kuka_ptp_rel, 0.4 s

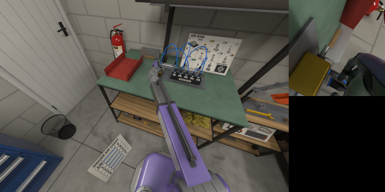R joints -32 93 151 -71 -33 -8, 806 315 899, 79 -58 -21, 60 80 5, 9, tips 17 28 104, 17 68 105, 6 36 85, -9 31 77, -18 32 69. Torso joints 420. Base. Head 20 50. Camera 28 199 1396, 60 22 -77, 34 -94 0

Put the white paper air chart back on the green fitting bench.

PTP_REL {A1 -1.22, A2 0.62, A3 -3.4, A4 0.20, A5 -1.35, A6 -0.33}
SET_middle({middle_x 0.3, middle_y 0.5, middle_z 1.4})
SET_little({little_x -0.5, little_y 0.6, little_z 1.2})
